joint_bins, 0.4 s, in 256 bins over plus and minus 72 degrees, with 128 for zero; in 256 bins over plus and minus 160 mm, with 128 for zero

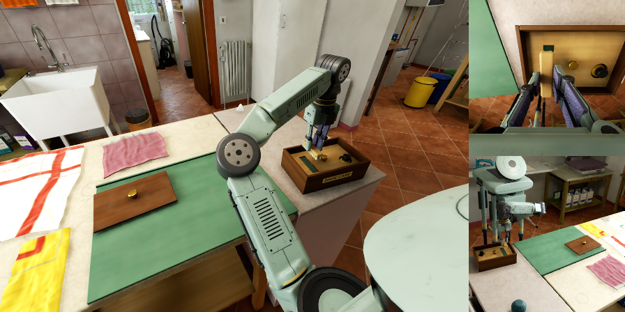R joints -10 122 75 83 59 107 -71, 608 -311 147, 0 0 -100, -18 -98 0, 23. Torso joints 605. Base. Camera 204 181 567, 71 -34 -62, -45 -89 -3

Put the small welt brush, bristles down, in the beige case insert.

129 127 129 128 129 127 127 39 128 128 128 128
